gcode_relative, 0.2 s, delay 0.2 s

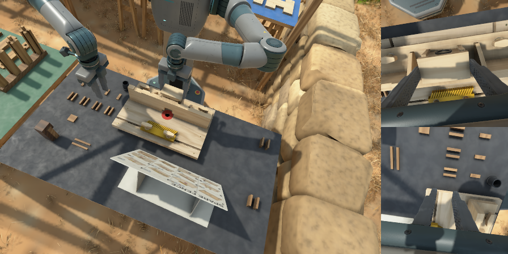R 624 -219 999, 0 0 -100, -98 17 0, 33. L 520 68 977, 0 0 -100, 17 99 0, 103. Base. Camera 1116 159 1748, -49 3 -87, -18 98 13

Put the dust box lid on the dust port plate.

T2 G91 G1 X-0.3 Y0.0 Z-4.7 A0.0 B0.0 C0.0 S93.1
